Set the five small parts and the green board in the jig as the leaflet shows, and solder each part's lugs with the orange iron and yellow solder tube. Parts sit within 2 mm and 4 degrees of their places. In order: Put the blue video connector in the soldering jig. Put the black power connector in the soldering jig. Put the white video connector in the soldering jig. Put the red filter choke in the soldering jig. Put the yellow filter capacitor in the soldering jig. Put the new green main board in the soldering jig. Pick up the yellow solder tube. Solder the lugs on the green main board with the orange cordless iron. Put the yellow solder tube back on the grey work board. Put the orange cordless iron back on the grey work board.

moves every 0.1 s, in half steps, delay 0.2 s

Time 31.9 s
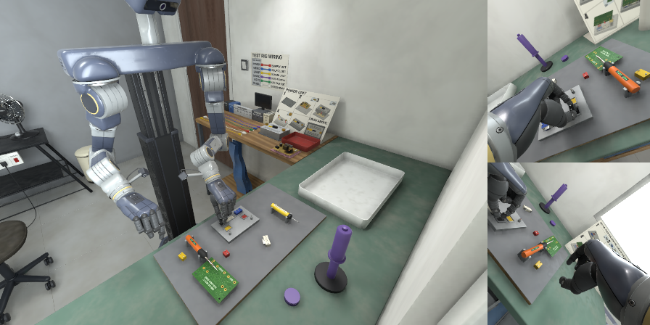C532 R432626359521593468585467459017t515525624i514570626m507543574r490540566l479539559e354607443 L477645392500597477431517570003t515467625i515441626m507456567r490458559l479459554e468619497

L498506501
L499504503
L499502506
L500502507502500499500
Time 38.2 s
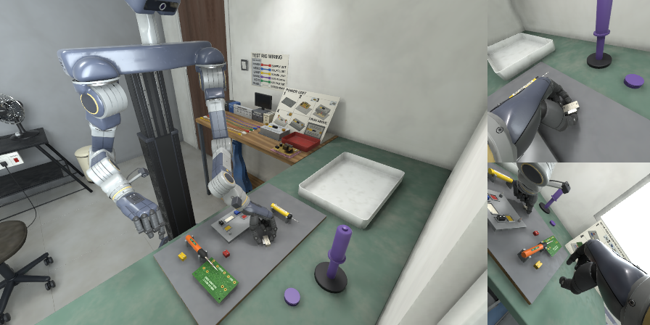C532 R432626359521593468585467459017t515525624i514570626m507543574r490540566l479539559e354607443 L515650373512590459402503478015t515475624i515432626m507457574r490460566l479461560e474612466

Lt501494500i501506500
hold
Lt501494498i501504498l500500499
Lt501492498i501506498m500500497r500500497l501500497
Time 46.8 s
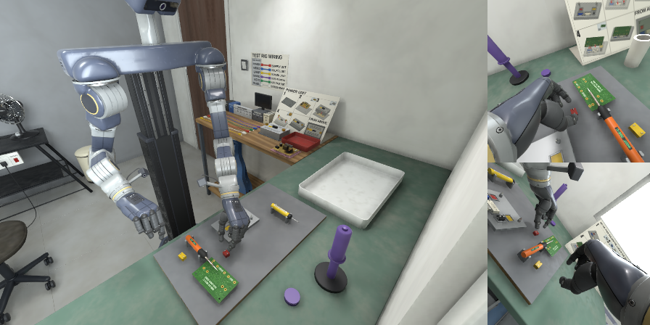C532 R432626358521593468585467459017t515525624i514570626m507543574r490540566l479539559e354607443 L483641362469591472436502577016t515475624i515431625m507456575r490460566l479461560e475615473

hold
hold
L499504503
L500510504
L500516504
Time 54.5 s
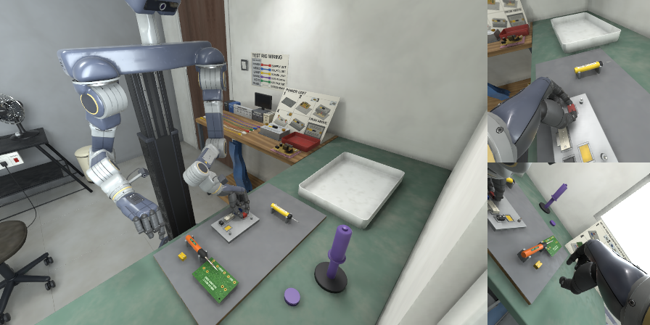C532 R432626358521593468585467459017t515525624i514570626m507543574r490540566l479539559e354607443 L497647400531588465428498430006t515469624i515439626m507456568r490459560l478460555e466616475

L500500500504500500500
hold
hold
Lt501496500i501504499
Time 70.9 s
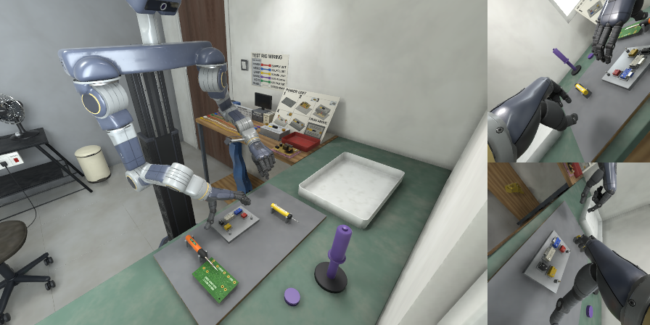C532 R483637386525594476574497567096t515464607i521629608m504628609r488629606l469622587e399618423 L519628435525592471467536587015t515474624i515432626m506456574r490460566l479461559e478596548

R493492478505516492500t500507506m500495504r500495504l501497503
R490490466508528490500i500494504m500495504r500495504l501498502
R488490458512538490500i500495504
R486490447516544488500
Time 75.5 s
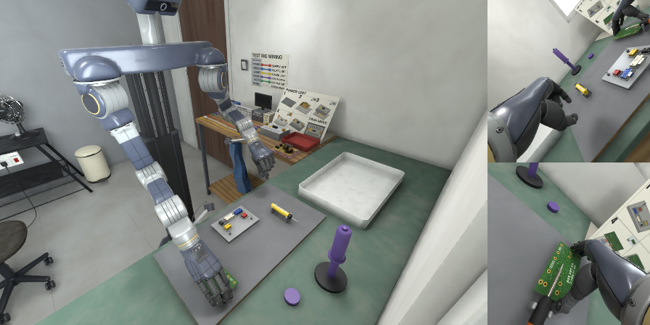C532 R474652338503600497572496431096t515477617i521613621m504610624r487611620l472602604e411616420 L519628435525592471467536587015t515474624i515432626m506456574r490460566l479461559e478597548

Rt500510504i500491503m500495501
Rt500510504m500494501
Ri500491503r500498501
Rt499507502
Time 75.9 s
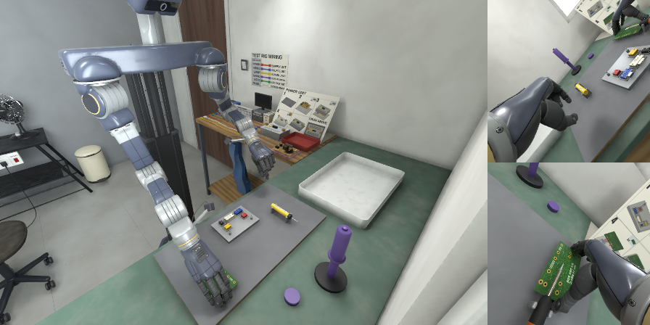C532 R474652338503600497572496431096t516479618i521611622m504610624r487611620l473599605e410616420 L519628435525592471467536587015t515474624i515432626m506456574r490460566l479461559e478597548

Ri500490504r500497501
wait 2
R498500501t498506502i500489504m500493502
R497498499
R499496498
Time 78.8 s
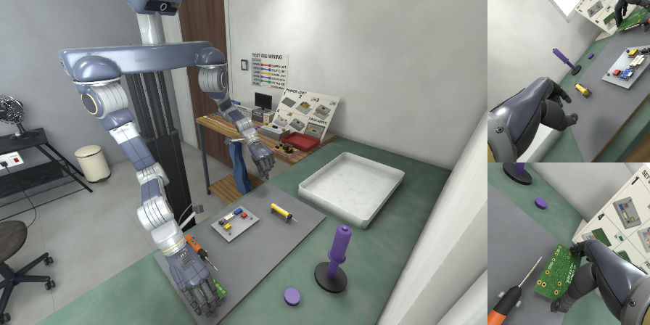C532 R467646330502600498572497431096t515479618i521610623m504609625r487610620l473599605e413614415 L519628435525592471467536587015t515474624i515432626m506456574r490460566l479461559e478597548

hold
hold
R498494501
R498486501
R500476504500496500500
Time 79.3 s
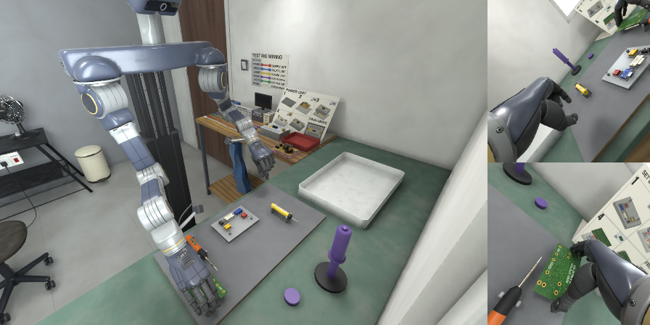C532 R467646330502600498572497431096t515478618i521609622m504609625r488610620l473600605e413614415 L519628435525592471467536587015t515474624i515432626m506456574r490460566l479461559e478597548

R503468512500492500500
R509462525503482501500e515494498
R515460538504472502500t500506501i500494502r500497501
R520466551504464502500
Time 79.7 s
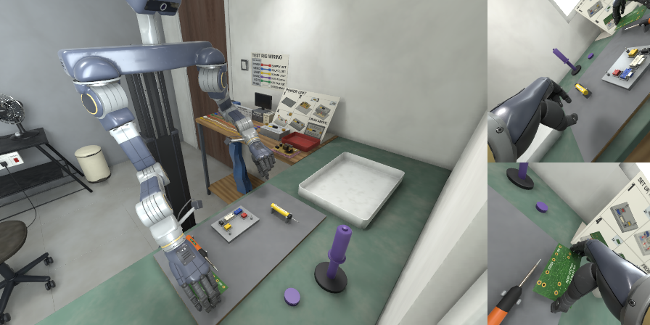C532 R468642331502600498574497433096t515478618i521609622m504609625r488610620l473600605e414614415 L519628435525592471467536587015t515474624i515432626m506456574r490460566l479461559e478597548

R523474563507456503500
R525482567507452503500
R527488568506452501500
R527494568507450500500
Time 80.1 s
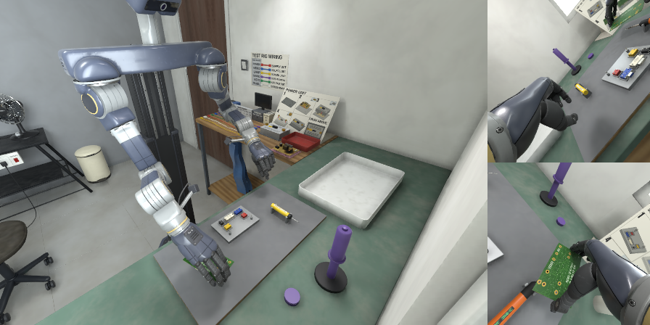C532 R472634342501600501589500455096t516479618i521610622m504609625r488610620l473600605e416613414 L519628435525592471467536587015t515474624i515432626m506456574r490460566l479461559e478597548

R527496568509450499500
R525498569509452499500t497505502r500496501
R525500569509452499500
R527502568509450499500
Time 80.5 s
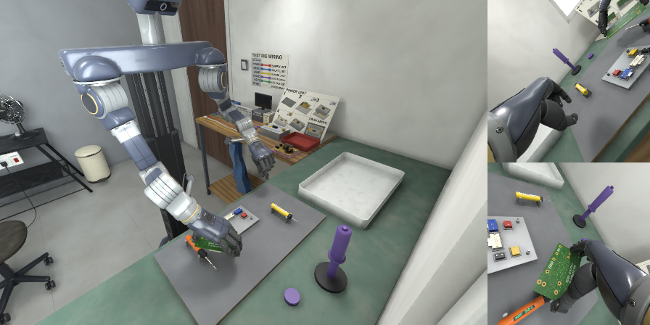C532 R478633357499600506600502491096t516479618i521610622m504609625r488610620l472600605e418612414 L519628435525592471467536587015t515474624i515432626m506456574r490460566l479461559e478597548

R527504568508450497500
R525510567508452497500
R525514567510454496500e521490503
R523518563510456496500
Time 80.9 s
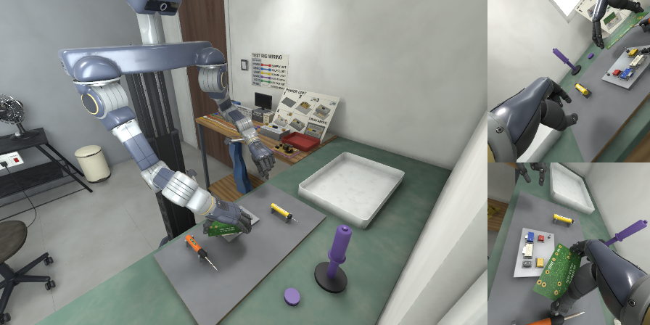C532 R485633373496599510596500529096t516478618i521610622m504609625r487609620l472600604e420611413 L519628435525592471467536587015t515474624i515432626m506456574r490460566l479461559e478597548

R520522558508460497500
R516526544505468497500
R510524531505478497500
R505518518503488498500
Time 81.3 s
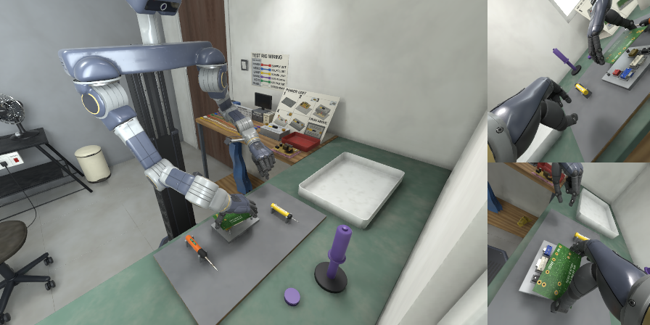C532 R490638387494599515581496559096t516478618i521610622m504609625r487609620l472601604e424609413 L519628435525592471467536587015t515474624i515432626m506456574r490460566l479461559e478596548

R501512509
hold
hold
hold
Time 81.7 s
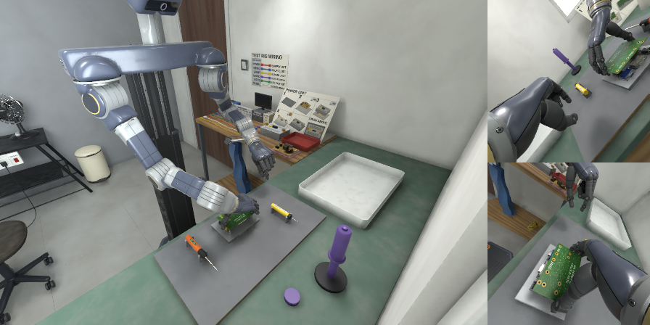C532 R492642391494598516574494567096t516478618i521610622m504609625r487609620l472601604e424609413 L519628435525592471467536587015t515474624i515432626m506456574r490460566l479461559e478596548

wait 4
R496502500
R496506500499498498500
R496510500500498496500
R496514500
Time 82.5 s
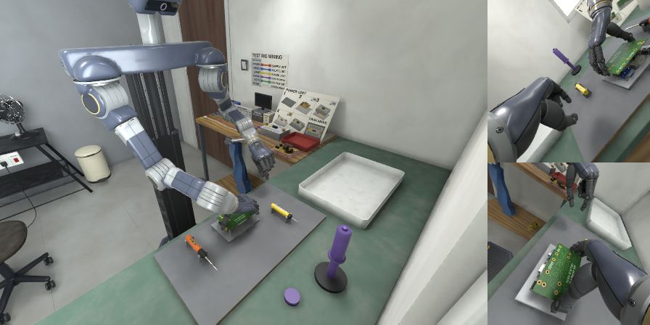C532 R492643392494598517574493567096t516478618i521609622m504609625r487609620l472601604e424609413 L519628435525592471467536587015t515474624i515432626m506456574r490460566l479461559e478596548

R496516500499500498500
R498514501
R498512501
R498508501
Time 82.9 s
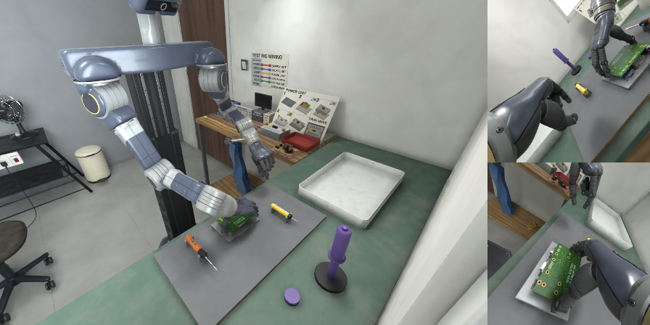C532 R492646392496599516573492568096t516478618i521610622m504609625r487609620l472601604e423610414 L519628435525592471467536587015t515474624i515432626m506456574r490460566l479461559e478596548

R498506501
hold
R497502499
hold
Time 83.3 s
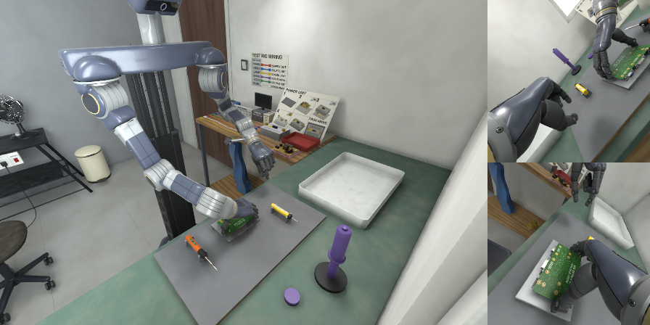C532 R492648392496599516573492568096t516478618i521609622m504608625r488609620l472601604e422610414 L519628435525592471467536587015t515474624i515432626m506456574r490460566l479461559e478596548

hold
Rt498505502i500496502m500496501r500498501
Rt500502500i500499500m500499500r500499500l500501500
Rt500499499i500500499m500501499r500501500
Rt499498499i500501499m500502499r500502499l500502499
Rt501496498i500506497m500503498r500503498l500503499
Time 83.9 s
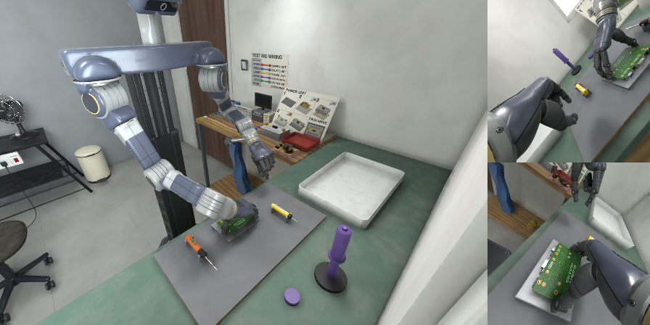C532 R492648392496599516573492568096t516478618i521611622m504609625r487610620l472601604e422610414 L519628435525592471467536587015t515474624i515432626m506456574r490460566l479461559e478597548

Rt499496497i500505496m500504497r500505497l500503498
Rt499495496i500509494m500508494r500507495l500508494
Rt498498498i500509493l499513490
Rt499502501i500504497
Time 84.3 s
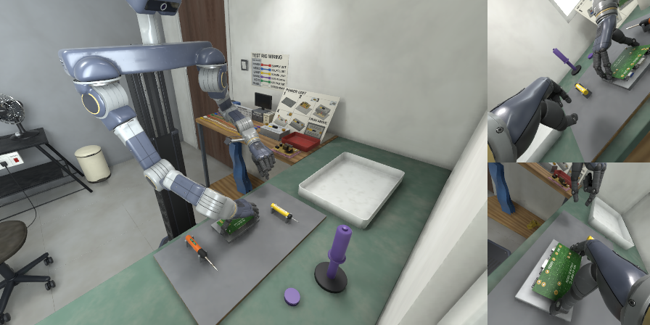C532 R492648392496599516573492568096t517474616i521613621m504612623r487613618l472602603e422610414 L519628435525592471467536587015t515474624i515432626m506456574r490460566l479461559e478597548

Rt499504502i500499500r500502499
Rt500503502l500504497
Rl500503497
R498498501
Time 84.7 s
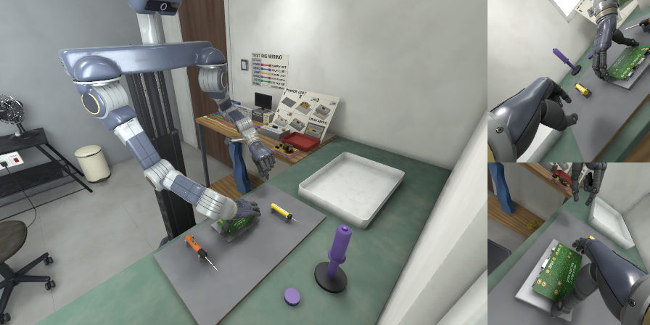C532 R492648392496599516573492568096t515474615i521619616m504619618r487618614l472612597e422610414 L519628435525592471467536587015t515474624i515432626m506456574r490460566l479461559e478596548

R498494501
R498486501
R498476501
R498470501
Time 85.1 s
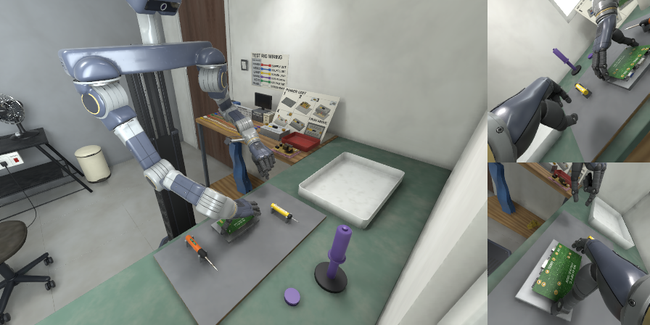C532 R492647392496599516573492568096t515476616i521618617m504619618r487619614l473612596e422610414 L519628435525592471467536587015t515474624i515432626m506456574r490460566l479461559e478596548

R497468499
R497468499
R498474501
R498482501
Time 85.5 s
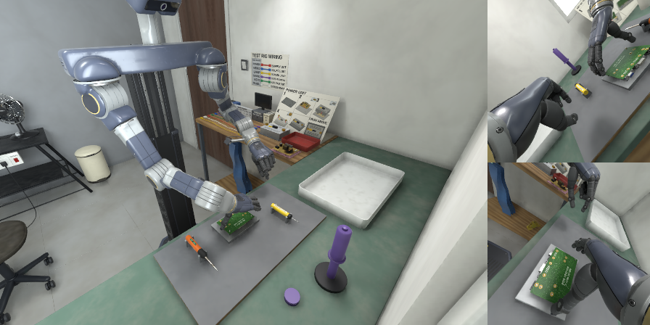C532 R492641392496599516573492568096t515476616i521618617m504619618r487619614l473612596e423610414 L519628435525592471467536587015t515474624i515432626m506456574r490460566l479461559e478596548

hold
hold
hold
hold
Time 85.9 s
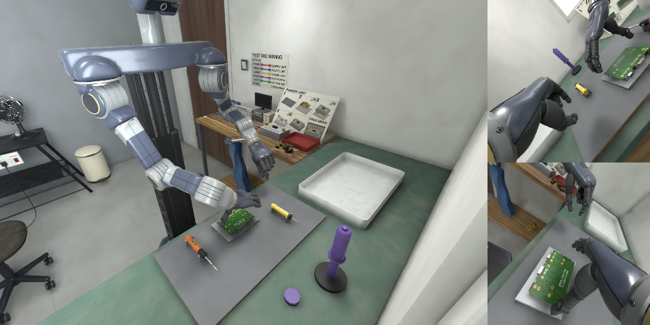C532 R492638392496599516573492568096t515476616i521618617m504619618r487619614l473612596e424609413 L519628435525592471467536587015t515474624i515432626m506456574r490460566l479461559e478596548

Rt500503502i500497503m500498502r500499501
Rt500507504i500493505m500494504r500496503l499501499
Rt502510506i500489506m500490506r500492505l499498502
Rt501510506i500490505m500490506r500491505l499494504
Rr500492505l499494505
Rt499503501r500495503
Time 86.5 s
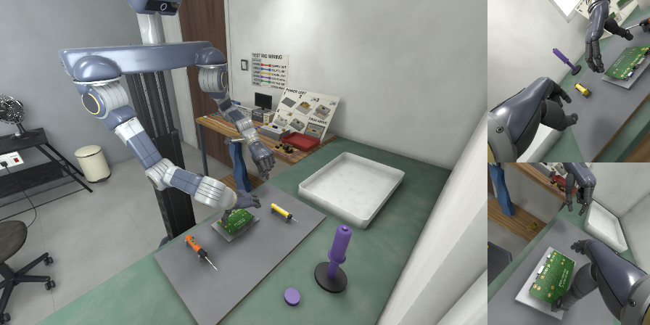C532 R492638392496599516573492568096t515481620i521612621m504613622r487615617l473611598e424609413 L519628435525592471467536587015t515474624i515432626m506456574r490460566l479461559e478596548

Rl500497502
Rt499500500l500499501
hold
Lt500505501i501494501m500500505
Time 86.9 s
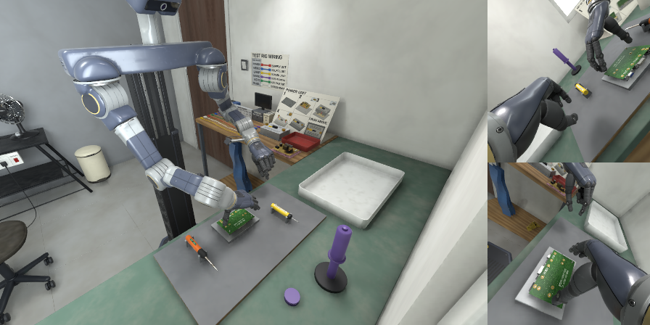C532 R492638392496599516573492568096t516488623i521606624m504607625r487607621l472605602e424609413 L519628435525592471467536587015t515474624i515432626m506456574r490460566l479461559e478596548

Lt500517502i501482502m499496523
Lt500530501i504472501m498474544
Lt500532498i507470498m497450545
Lt500523496i506479496m501443527
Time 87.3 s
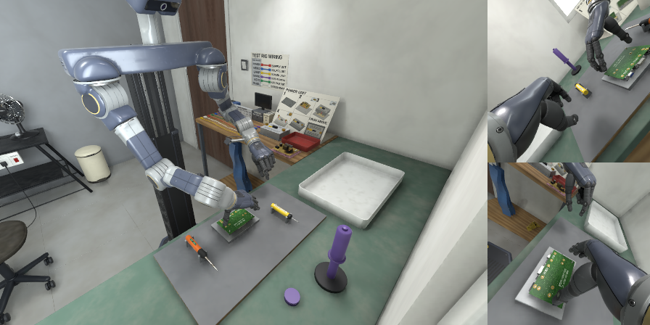C532 R492638392496599516573492568096t515488623i521606624m504607625r487607622l472604602e424609413 L519628435525592471467536587023t515479625i515425627m506457581r490460566l479461559e478596548

Li505490497m502464507
Lm503481500
hold
Rt500502501i500497501m500498500r500498500l500499501 Lt500497501i501502501m500503500
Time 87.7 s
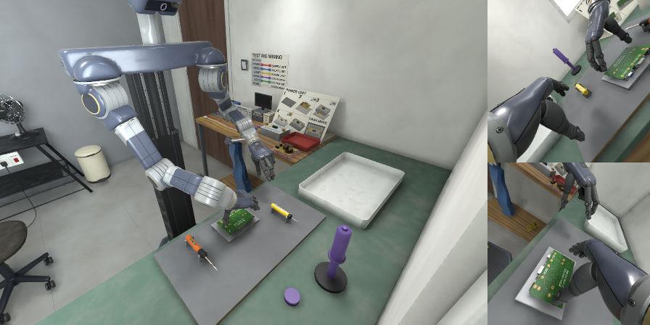C532 R492638392496599516573492568096t515488623i521606624m504607625r487607622l472604602e424609413 L519628435525592471467536587096t515510623i522396625m505401626r490460566l479461559e478596548

R494496499499504498500t500510501i500486501m500490500r500490500l501493504 L500500500498496501500t500484502i500513501m500511500
R490494495495508496500t500511501i500484501m500488500r500488500l501492504 L505500497495490503500t500483502i500515501m500511500
R482492490490516492500t500514501m500489500r500488500l500492504 L508502495493480507500i500512500m500512500
R477490486489526490500t500512500i500489500m500488500r500488500l500492503 L514504491491472508500t500490500i500510500m500512500
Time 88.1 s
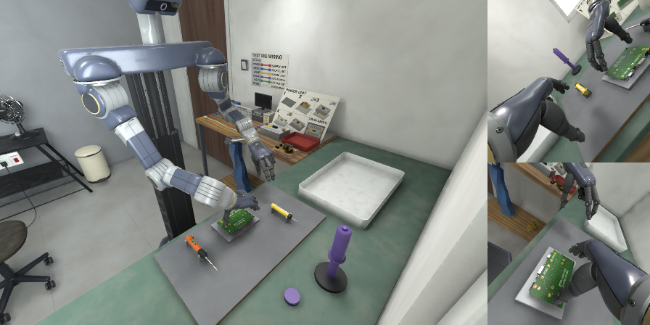C532 R492638391496599515574492567096t515491624i521601625m504604626r487604622l472602603e424610414 L519628435525592471465537586093t515508624i524398625m506400625r490460566l479461559e477597548

R473492484489538490500t500512500i500488500m500488500r500488500l500492503 L516504488488462510500t500490500i500512500m500512500
R471492480491546489500t500512500i500488500m500488500r500488500l500491502 L517504482485456514500t500489500i500511500m500512500
R470492479493550488500t500511500i500488500m500488500r500488500l500486501 L518504477482452516500t500491500i500511500m500512500
R473494479495552492500t500510500i500495500m500488500r500488500l500488500 L517504475482452516500t500491500i500505500m500511500
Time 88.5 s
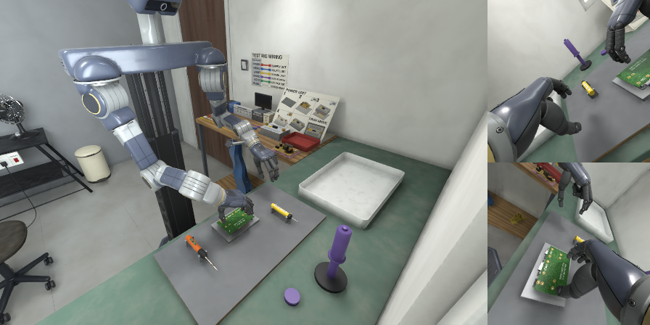C532 R488636388505600508585492552064t515507624i521583626m504588626r488588622l472591608e415614418 L522629433525592469446540574060t515491625i523416626m506415625r490460566l479461559e465605540

R474496481497552492500t500509500i500495500m500493500r500495500l500489500 L517504475484452515500t500493500i500505500m500505500
R477496482499552491500t500502500m500494500r500495500l500496500 L515504474482452516500t500497500i500504500m500503500
R477496482502552492500t500503500l500497500 L513506473482452516500t500499499i500503499m500502499
R475496483502552492500i500498500 L512506471483452518500t501495498i500504499m500504499r500499498l500500498
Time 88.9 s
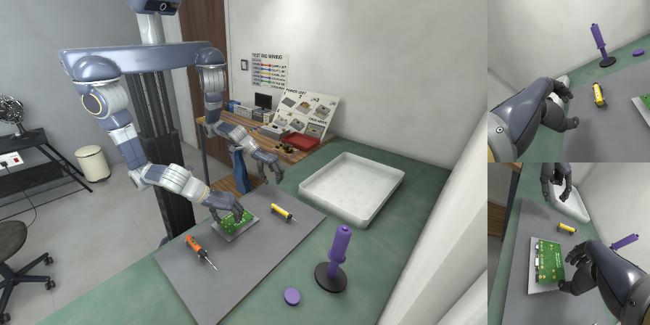C532 R482635383513599500598487516039t515519625i521573625m504574626r488574622l472576609e400618424 L527631427526591467419539544038t515480625i523425626m506428625r490460566l479461559e457612525

R476498484502554492500t500501500i500499500 L511504472483452518500t500498500i500501500m500501500r500500501l500500501
R478498483504554491500t500502500 L510504470480452517500r500500501l500500501
R479498485505552490500t500501500 L510506470480452517500l500500501
R479498485506552491500 L509506469481452519500m500499500
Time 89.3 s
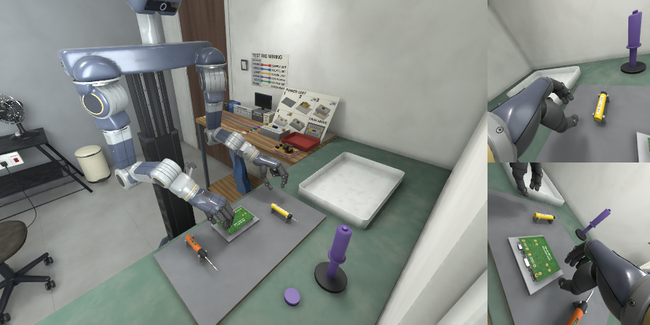C532 R477635379518598495595481476034t515522625i521571625m504571626r488572622l472574609e385619427 L530632421527589464405531507030t515476624i523430625m506431625r490460565l479461559e460617511

R479498485506552491500 L506508468480454520500
R479498485507552489500 L505508466478454518500
R479498485507552489500 L502508466478456518500
R480498484510552489500 L498508463477458517500
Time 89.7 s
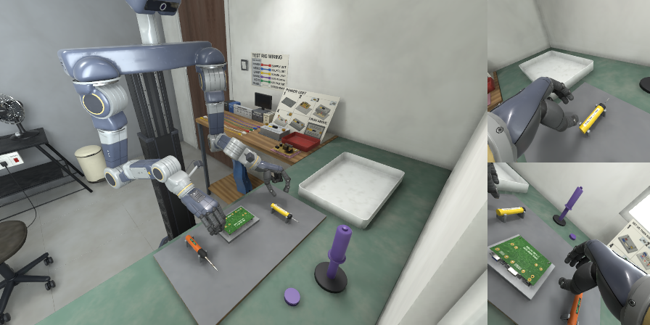C532 R473634375522597491577477440033t515522625i521570625m504571626r488572622l472574609e376618428 L532633414528587460407516468032t515477625i523429625m506429625r490460566l479461560e466619496

R480500484510554489500 L496512467478464514500
R482500486510554489500 L495512473481474512500
R482498486510552489500 L494510483486484509500
R482498486511552488500 L495506492490490504500
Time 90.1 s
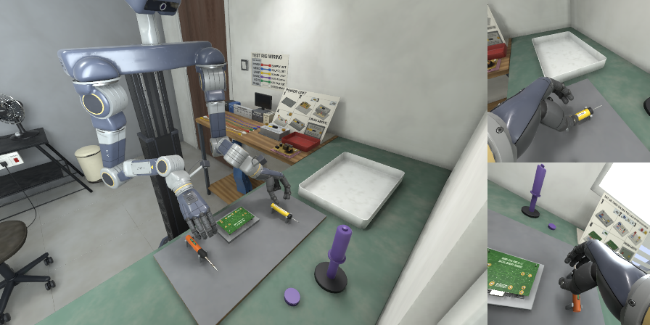C532 R469634371526596488545477414033t515522625i521570625m504571626r488572622l472574609e374617428 L532636405531584455421497439033t515477625i523429625m506429625r490460566l479461560e470618482

R480500487512552490500 L496504498
R483500487512550490500 L499500498
R483502487511550488500
R483502487511552488500
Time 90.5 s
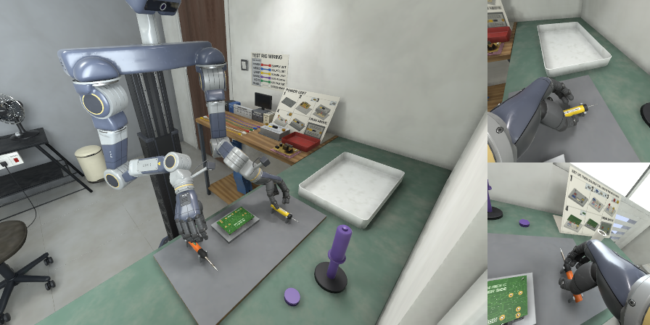C532 R465634367529595485506482402033t515522625i521570625m504571626r488572622l472574609e378618427 L531637403533581452427490433033t515477625i523429625m506429625r490460566l479461560e470617479

R485500488512552490500
R486502490514550489500
R486502490513548487500
R489504493513548487500
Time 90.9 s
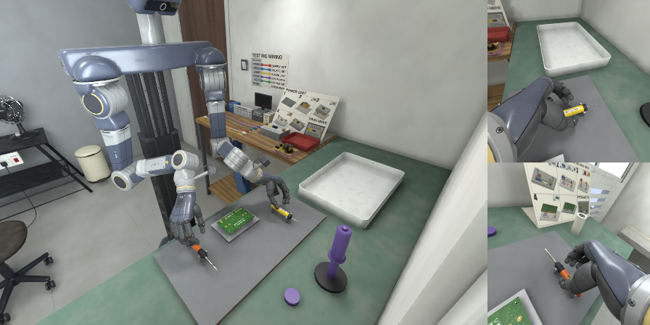C532 R461634364531593482466493406033t515522625i521570625m504571626r488572622l472574609e386619426 L532637402532581452426490433033t515477625i523429625m506429625r490460566l479461560e471617479

R492506495512544490500e545498500
R496508498510536494500
R498508501507524496500
R498506501505514497500
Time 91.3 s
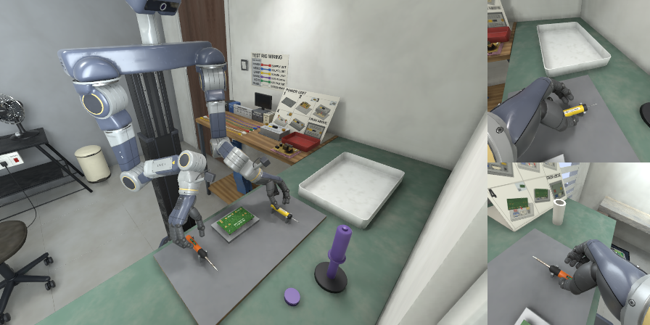C532 R459636362532592479435506424033t515522625i521570625m504571626r488572622l472574609e395619425 L532637402532581452426490433033t515477625i523429625m506429625r490460566l479461560e471617479

R499504503
hold
hold
R499504503 L498506501
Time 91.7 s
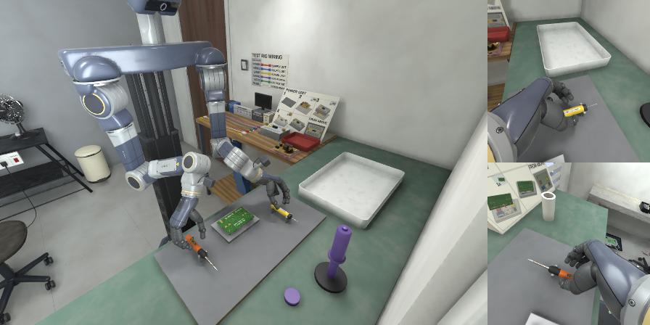C532 R459637362532592479426511433033t515522625i521570625m504571626r488572622l472574609e399618425 L532637402532581452426490433033t515477625i523429625m506429625r490460566l479461560e471617479

R499512503 L499512503
R500520504 L499520503
R499526506 L499526503
R498526504499502498500 L498526501
